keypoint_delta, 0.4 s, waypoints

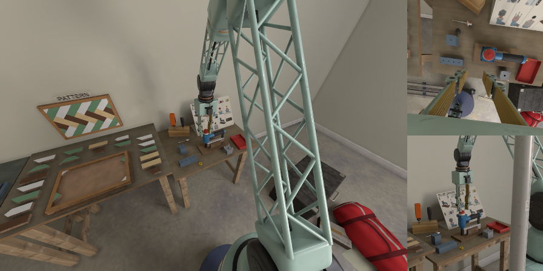R 11 605 735, 0 100 0, 90 0 44, 51. Base. Head -18 41. Camera 867, 0 66 75, 100 0 0

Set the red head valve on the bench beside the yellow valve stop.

R506512576501501499501500499 B500500500 E500500
